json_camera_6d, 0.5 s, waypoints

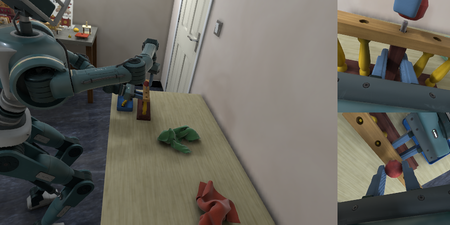R -120 -162 1181, -17 82 55, -94 -30 16, 31. L -131 -89 1230, 93 25 27, 9 56 -82, 23. Base. Camera 696, 17 -82 -54
{"right": {"position": [-0.120, -0.162, 1.181], "rotation": [-0.292, 0.491, -0.821, -0.941, -0.299, 0.156], "gripper": 0.031}, "left": {"position": [-0.131, -0.089, 1.230], "rotation": [0.355, -0.791, -0.497, 0.089, 0.558, -0.825], "gripper": 0.023}, "base": [0.000, 0.000, 0.000]}

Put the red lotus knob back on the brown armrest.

{"right": {"position": [-0.120, -0.159, 1.185], "rotation": [-0.292, 0.490, -0.821, -0.941, -0.299, 0.155], "gripper": 0.000}, "left": {"position": [-0.131, -0.089, 1.231], "rotation": [0.357, -0.791, -0.496, 0.090, 0.558, -0.825], "gripper": 0.000}, "base": [0.000, 0.000, 0.000]}
